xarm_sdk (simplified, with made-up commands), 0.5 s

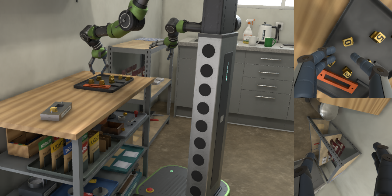R 370 -296 167, 75 -19 -64, 61 58 54, 126, tips 0 -75 146, 12 74 147, -12 74 147. L 576 86 67, 15 -5 -99, -72 -69 -7, 33, tips 0 26 146, 12 -25 147, -12 -24 147. Base. Camera -626 1486 450, 50 -82 -28, -85 -53 4
right.set_servo_cartesian([370.0, -296.1, 166.7, 139.7, 33.6, 108.8])
right.set_gripper_position(850)
right.move_thumb(0.0, -74.9, 145.6)
right.move_index(11.5, 73.7, 146.7)
right.move_middle(-11.5, 73.7, 146.7)
left.set_servo_cartesian([575.5, 86.1, 66.8, -175.9, -8.1, -46.4])
left.set_gripper_position(223)
left.move_thumb(0.0, 25.7, 145.8)
left.move_index(11.5, -24.8, 146.5)
left.move_middle(-11.5, -24.1, 146.7)
base.move(0.0, 0.0, 0.0)

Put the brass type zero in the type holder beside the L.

right.set_servo_cartesian([369.9, -296.2, 166.6, 139.7, 33.6, 108.8])
right.move_thumb(0.0, -74.8, 145.6)
right.move_index(11.5, 73.6, 146.7)
right.move_middle(-11.5, 73.6, 146.8)
left.set_servo_cartesian([590.2, 56.7, 59.7, -175.9, -9.1, -44.5])
left.set_gripper_position(221)
left.move_thumb(0.0, 25.8, 145.7)
left.move_index(11.5, -25.0, 146.6)
left.move_middle(-11.5, -23.9, 146.7)
base.move(0.1, 0.0, 0.0)
